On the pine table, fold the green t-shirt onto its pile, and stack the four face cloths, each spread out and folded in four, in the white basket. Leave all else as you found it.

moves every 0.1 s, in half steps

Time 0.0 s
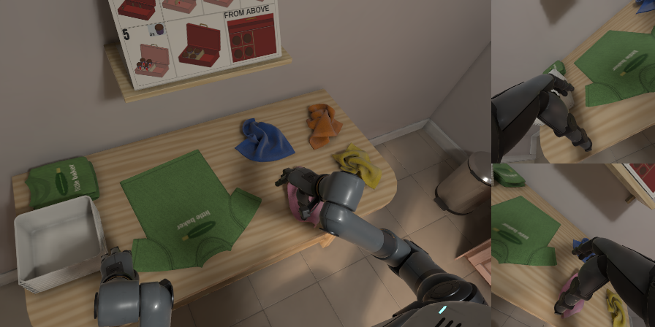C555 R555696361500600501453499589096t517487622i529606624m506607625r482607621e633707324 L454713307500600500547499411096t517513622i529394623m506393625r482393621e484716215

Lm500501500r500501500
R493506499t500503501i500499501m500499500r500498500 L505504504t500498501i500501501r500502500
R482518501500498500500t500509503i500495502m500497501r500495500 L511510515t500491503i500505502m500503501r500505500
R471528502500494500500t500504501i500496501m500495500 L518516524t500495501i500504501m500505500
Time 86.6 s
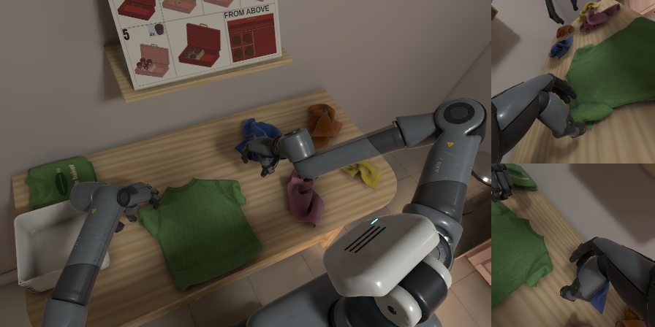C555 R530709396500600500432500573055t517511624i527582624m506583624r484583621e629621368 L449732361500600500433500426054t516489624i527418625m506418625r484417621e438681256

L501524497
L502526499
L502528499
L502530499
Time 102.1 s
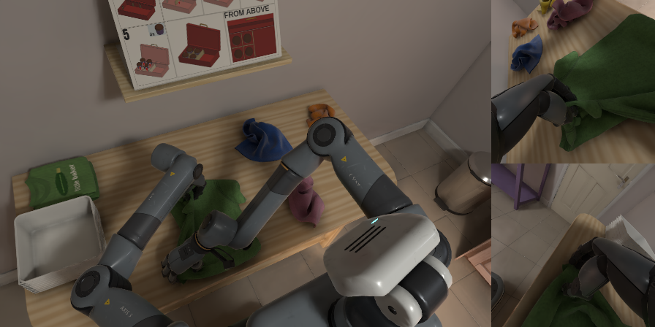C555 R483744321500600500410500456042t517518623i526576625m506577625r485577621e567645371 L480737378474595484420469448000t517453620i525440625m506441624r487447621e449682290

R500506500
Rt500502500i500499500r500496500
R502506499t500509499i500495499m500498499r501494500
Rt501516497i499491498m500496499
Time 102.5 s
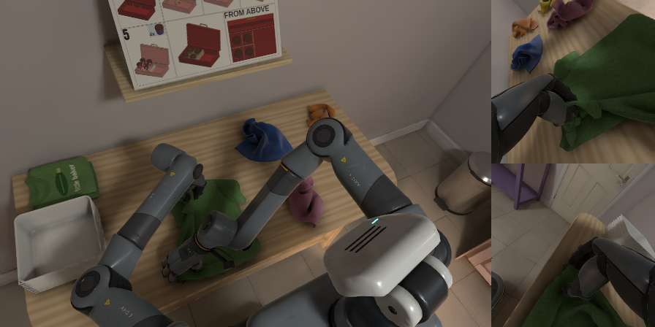C555 R483745321500600500410500456040t517519623i526575625m506576624r485574621e567646371 L480737378474595484420469448000t517453620i525440625m506441624r487447621e449682290

R500504500t501518496i499490498m500495499
Rt502521495i499489498m500493499r500497500
Rt501512497r500496500
R500502500t500503500i500497500m500496500r500495500
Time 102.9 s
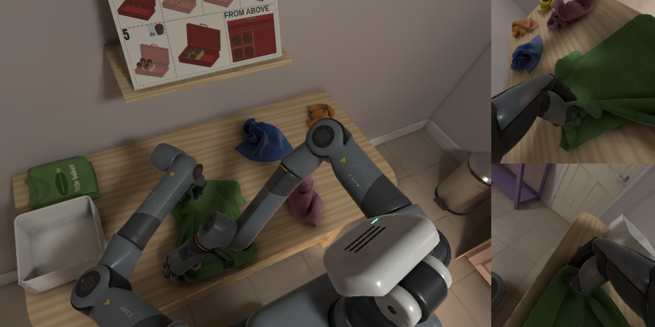C555 R483745321500600500410500456010t518540619i525563622m506569623r485569621e567646371 L480737378474595484420469448000t517453620i525440625m506441624r487447621e449682290

R500502500t499495502i500500501m500498501r500495500
R500504500t499493503i500501501r500496500
Rt499493503i500502501r500497500
Rm500500501r500497500
Rt500495502
hold
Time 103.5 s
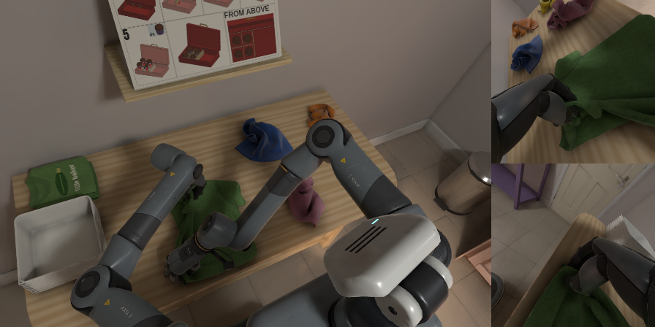C555 R482745321499600500410500456015t517534622i525565624m506566624r486562621e567646371 L480737378474595484420469448000t517453620i525440625m506441624r487447621e449682290

Rt500493502i500502501m500502501r500502500
Rt500490502i500505501m500503501r499507500
Rt499489502i500505501m500504501r499508500
R503504501t499489501
Rt499489501m500504501
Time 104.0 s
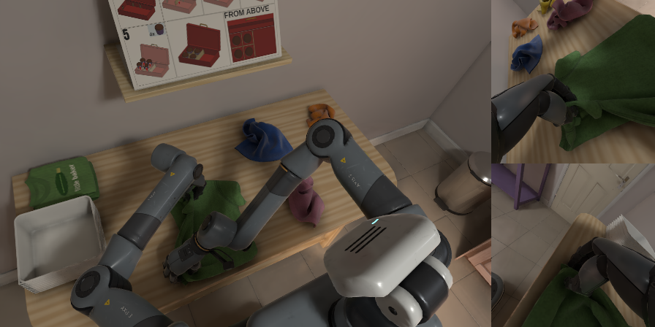C555 R483745321500600500410500456024t517528623i526570625m506569624r485570621e567646371 L480737378474595484420469448000t517453620i525440625m506441624r487447621e449682290

Rt500490501
Rt500492501
Rt500500501i500498499m500501500r500496500
Rt500508499i500496499m500498500r501493500
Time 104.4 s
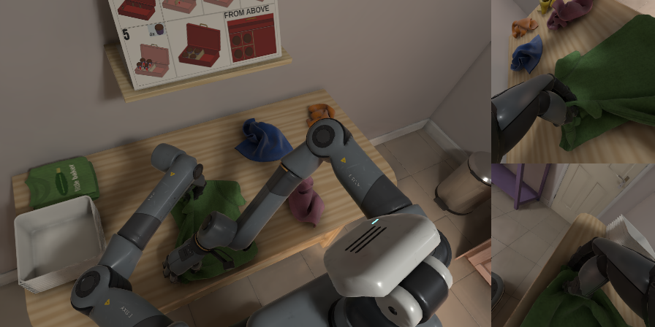C555 R483745321500600501410500456031t517522624i526569625m506570625r485570621e567646371 L480737378474595484420469448000t517453620i525440625m506441624r487447621e449682290

Rt501514497i499493498m500496499
Rt501517496i499492498m500495499
R500504500t502518495i499491498m500495499
Rt501513496i499493498m500496499r500499500
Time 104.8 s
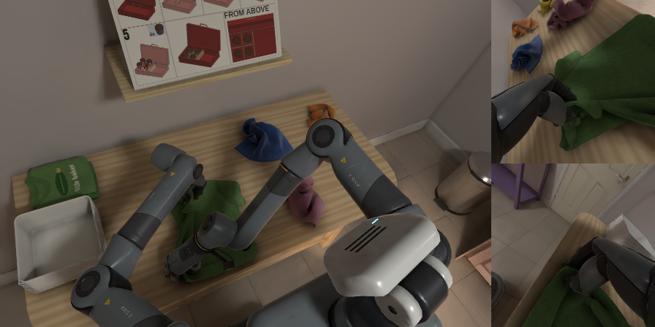C555 R483745321500600501410500456009t518538620i525561623m506565623r486563621e567646371 L480737378474595484420469448000t517453620i525440625m506441624r487447621e449682290

R500502500t501507498i500495499r500498500
R500504500t500501500i500497500r500497500
Rt500497502i500499501m500500501
Rt500496502i500500501r500498500
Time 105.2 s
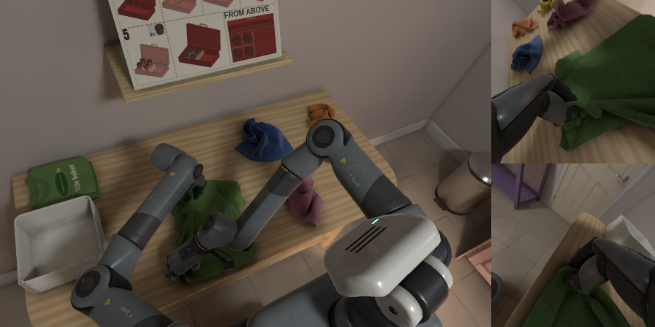C555 R483745321499600500410500456007t517538621i525560624m506563623r486561621e567646371 L480737378474595484420469448000t517453620i525440625m506441624r487447621e449682290

Rt500495502i500501501r500498500
Rm500500501r500498500
hold
Rt500495502i500502501m500501501r500501500
Rt499494502m500500501r500504500
Rt499493502i500502501
Rt499495501i500501500m500501500r500500499
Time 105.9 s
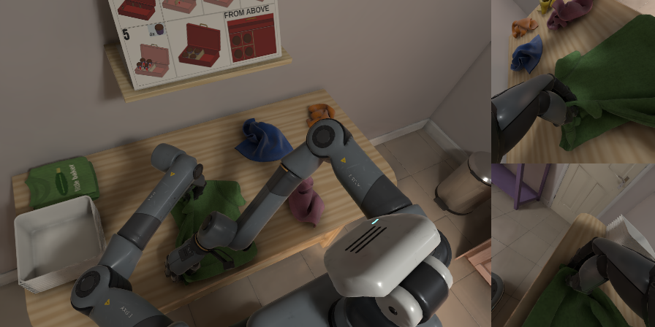C555 R483745321499600500410500456011t517535623i525561625m506562624r486562621e567646371 L480737378474595484420469448000t517453620i525440625m506441624r487447621e449682290

Rt500503499i500497499m500499499r500495500
Rt501511497i499493498m500497499
R501504502t502517495i499490497m500495499
Rt503521491i499488495m500494498
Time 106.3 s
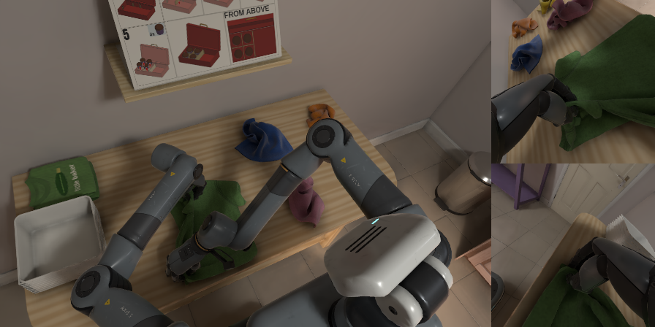C555 R483745321500600500410500456004t517539621i525558624m506560623r486558621e567646371 L480737378474595484420469448000t517453620i525440625m506441624r487447621e449682290

Rt503523490i499486495m500493498r500499500
R500504500t504527487i499483493m500492497
Rt504527486r500499500
Rt504529485i498482492m500491496r500498499
Ri498481492m500490496
Rr500498500
R500506500r500498500
hold
R500504500t505530485i498481492m500490496
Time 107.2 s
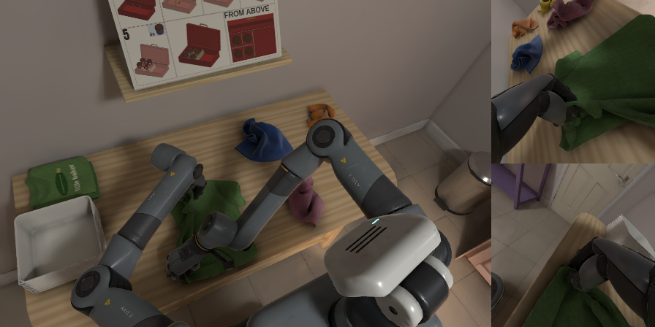C555 R483745321500600500410500456001t517541622i524558624m506560624r487554621e567646371 L480737378474595484420469448000t517453620i525440625m506441624r487447621e449682290

hold
Ri498480491m500489496r500499500
Rt505530484
Rr500498500
Ri498479491
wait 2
R503498501498500501500t505531484
R503494501498500504500m500488495
R503488501498498504500
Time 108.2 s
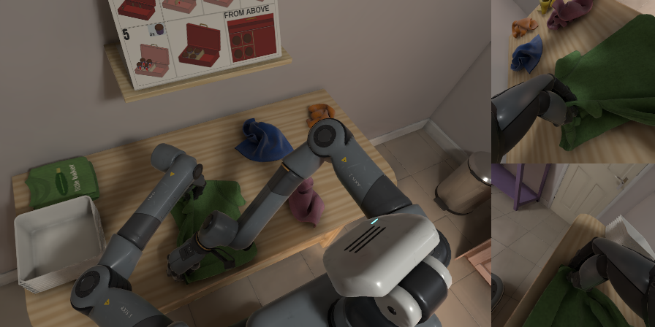C555 R483745321498600499410498456001t517541622i524557625m506559624r487553621e568647372 L480737378474595484420469448000t517453620i525440625m506441624r487447621e449682290

R505482502498498504500
R505478502497500506500t505532483i498478490r500499500
R505478502495500507500
R507480501495500507500
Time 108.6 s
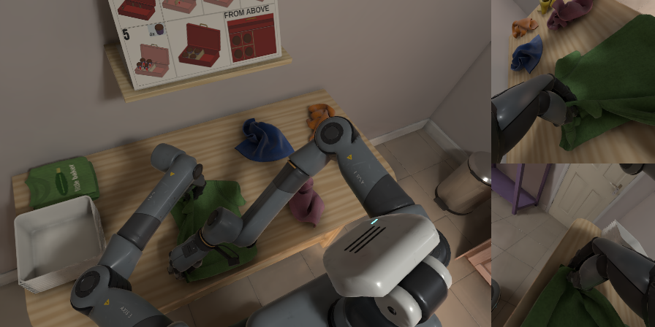C555 R484740321494600497411493456001t517541622i524557625m506559625r487553621e573647374 L480737378474595484420469448000t517453620i525440625m506441624r487447621e449682290

R505478502497500506500
R507482501495500507500
R508486502496500509500
R509488504494500510500
